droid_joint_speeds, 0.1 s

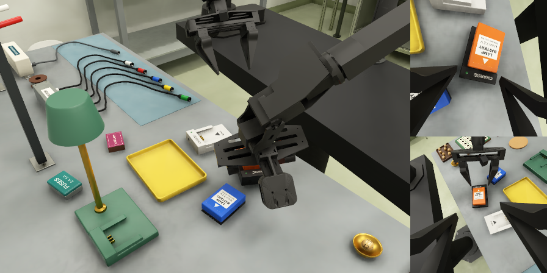R joints 57 33 64 21 46 147, 364 88 182, 11 64 -76, 98 -18 -1, 66. L joints 22 25 100 28 64 79, 401 238 47, -26 -35 -90, -93 35 13, 66. Camera 714 607 484, -38 -69 -61, -87 49 -1

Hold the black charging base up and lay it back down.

[0.00, 0.00, 0.00, 0.00, 0.00, 0.00, 0.00, 0.00, 0.02, 0.09, 0.04, -0.12, -0.06, 0.00]
